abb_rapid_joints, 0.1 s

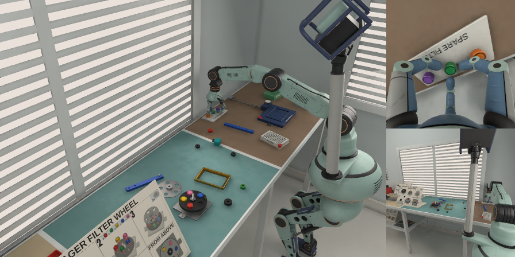R joints -8 56 38 -1 74 -29, 665 99 16, 3 1 -100, 79 61 3, 36, tips 0 -26 132, 22 13 133, -23 13 133. Torso joints 206. Base. Camera -448 1506 1017, 57 -63 -53, -74 -68 1
MoveAbsJ [-8.3,56.0,38.4,-1.4,73.9,-29.4], vmax, fine, tool0;
g_MoveTo 35.7;
Set_thumb [0.0,-25.9,132.4];
Set_index [22.4,12.8,133.1];
Set_middle [-22.7,12.6,132.7];
Set_torso [206.4];
Set_base [0.0,0.0,0.0];

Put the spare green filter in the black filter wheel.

g_MoveTo 24.6;
Set_thumb [0.0,-19.9,132.4];
Set_index [17.4,9.8,132.1];
Set_middle [-17.7,10.6,132.7];
Set_base [-0.1,0.1,0.0];
